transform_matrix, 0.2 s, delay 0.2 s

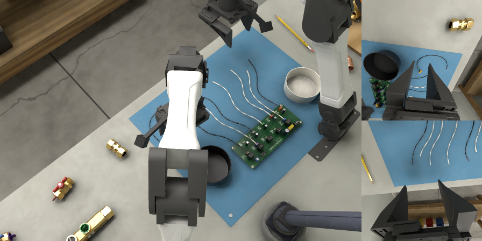R 397 -294 116, -4 -1 -100, 0 100 -1, 75. L 337 48 84, 3 9 -100, 99 -13 1, 34. Camera 37 289 945, 32 -31 -90, -72 -69 -2
right matrix: -0.999 -0.004 -0.040 0.397 -0.004 1.000 -0.008 -0.294 0.040 -0.008 -0.999 0.116; gripper: 0.075
left matrix: 0.127 0.992 0.026 0.337 0.988 -0.129 0.090 0.048 0.092 0.015 -0.996 0.084; gripper: 0.034

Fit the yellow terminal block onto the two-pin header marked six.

left matrix: 0.508 0.860 0.052 0.323 0.853 -0.510 0.109 -0.007 0.120 -0.011 -0.993 0.059; gripper: 0.031
